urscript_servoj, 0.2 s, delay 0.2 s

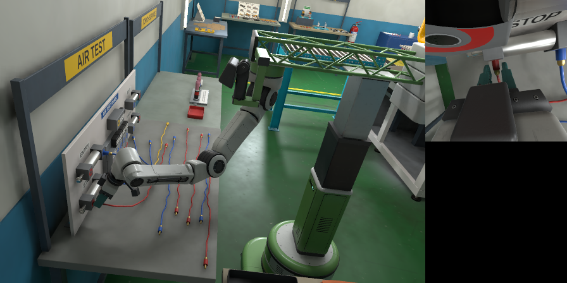R joints -56 47 22 60 -33 -80 35, 909 386 113, 49 1 -87, 1 -100 -1, 26. Torso joints 521. Base. Camera 546 1331 953, -2 -87 -49, -99 -4 12
servoj([-0.9712, 0.8214, 0.3882, 1.0480, -0.5745, -1.3983, 0.6058])
rq_move(185)
set_torso([0.521])
set_base([0.000, 0.000, 0.0000])

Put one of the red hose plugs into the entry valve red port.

servoj([-1.0208, 0.8501, 0.4238, 1.1941, -0.6415, -1.5609, 0.5905])
set_base([0.000, 0.000, 0.0002])
